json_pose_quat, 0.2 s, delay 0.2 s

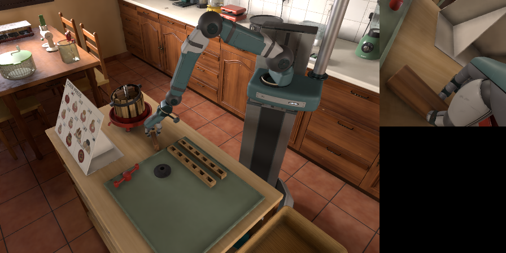R 364 -493 863, -10 -10 -99, 66 -75 0, 9, tips 15 29 124, 15 63 125, 7 45 63. Base. Camera 1173 113 1715, -70 -34 -63, -43 90 -2
{"arm": {"position": [0.364, -0.493, 0.863], "rotation": [0.027, 0.933, 0.352, -0.064], "gripper": 0.009, "thumb": [0.015, 0.029, 0.124], "index": [0.015, 0.063, 0.125], "middle": [0.007, 0.045, 0.063]}, "base": [0.000, 0.000, 0.000]}

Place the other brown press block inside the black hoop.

{"arm": {"position": [0.363, -0.492, 0.857], "rotation": [0.002, 0.969, 0.246, 0.011], "gripper": 0.000, "thumb": [0.015, 0.038, 0.122], "index": [0.016, 0.054, 0.123]}}
